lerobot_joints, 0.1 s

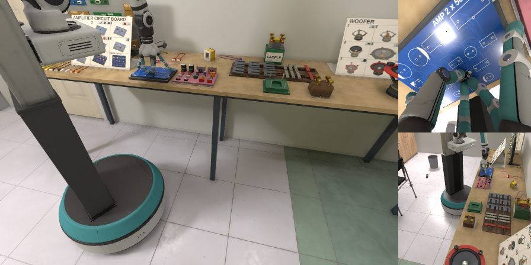R joints -12 38 128 -1 14 158, 437 80 819, 0 0 -100, -83 -56 0, 11, tips 0 -13 147, 100 -32 140, 8 10 147, -8 11 146, -102 -34 138. Torso joints 732. Base. Camera -81 -889 1239, 52 58 -63, 74 -67 -1
{"j1.pos": -11.9, "j2.pos": 37.8, "j3.pos": 128.0, "j4.pos": -0.6, "j5.pos": 14.2, "j6.pos": 158.2, "grip.pos": 7, "thumb_x.pos": 0.0, "thumb_y.pos": -13.2, "thumb_z.pos": 146.9, "index_x.pos": 99.5, "index_y.pos": -32.1, "index_z.pos": 140.2, "middle_x.pos": 8.1, "middle_y.pos": 10.5, "middle_z.pos": 146.6, "ring_x.pos": -8.4, "ring_y.pos": 10.9, "ring_z.pos": 146.4, "little_x.pos": -101.8, "little_y.pos": -33.7, "little_z.pos": 138.5, "t1.pos": 731.6, "forward.pos": 0.0, "left.pos": 0.0, "turn_left.pos": 0.0}

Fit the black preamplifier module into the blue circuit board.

{"j1.pos": -11.9, "j2.pos": 38.1, "j3.pos": 127.9, "j4.pos": -0.6, "j5.pos": 14.1, "j6.pos": 158.2, "grip.pos": 5, "thumb_x.pos": 0.0, "thumb_y.pos": -12.2, "thumb_z.pos": 147.0, "index_x.pos": 100.5, "index_y.pos": -32.0, "index_z.pos": 140.2, "middle_x.pos": 8.1, "middle_y.pos": 9.5, "middle_z.pos": 146.6, "ring_x.pos": -7.4, "ring_y.pos": 10.9, "ring_z.pos": 146.4, "little_x.pos": -102.8, "little_y.pos": -33.7, "little_z.pos": 138.5, "t1.pos": 731.6, "forward.pos": 0.0, "left.pos": 0.0, "turn_left.pos": 0.0}
